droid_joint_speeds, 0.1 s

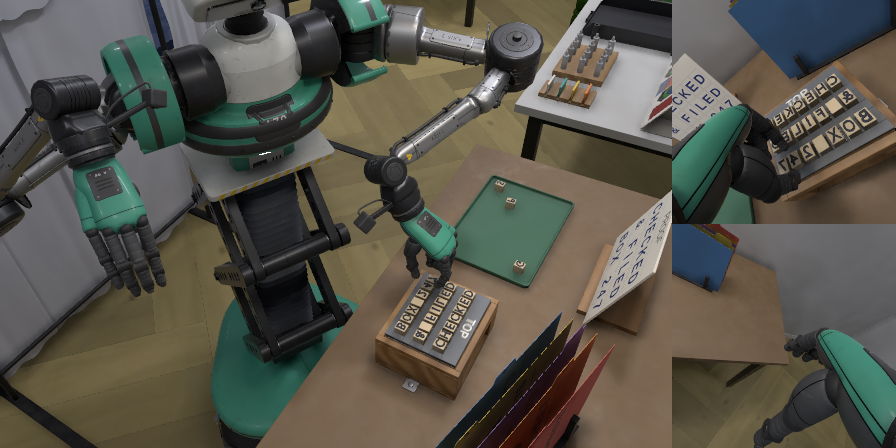R joints 24 70 23 139 80 -106 41, 352 -302 366, 0 0 -100, 100 0 0, 96, tips 15 -12 123, 21 106 124, 4 106 125, -13 107 122, -28 104 102. L joints 94 47 -106 128 47 -91 116, 420 134 119, -3 -3 -100, -87 -49 4, 16, tips 15 -26 124, 15 -69 126, 6 -44 68, -10 -41 61, -21 -39 55. Torso joints 270. Base. Camera 983 -316 954, -64 31 -70, 48 88 -5

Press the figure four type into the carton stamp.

[0.00, -0.01, 0.01, 0.00, 0.00, -0.01, 0.00, 0.00, 0.000, 0.000, 0.000, 0.000, 0.000, 0.000, 0.000, 0.000, 0.000, 0.000, 0.000, 0.000, 0.000, 0.000, 0.000, -0.03, -0.01, 0.07, 0.08, 0.20, -0.05, -0.02, 0.84, 0.000, 0.000, 0.000, 0.000, 0.000, 0.000, 0.000, 0.000, 0.000, 0.000, 0.000, 0.000, -0.004, 0.001, 0.013, 0.000, 0.000, 0.000, 0.00]
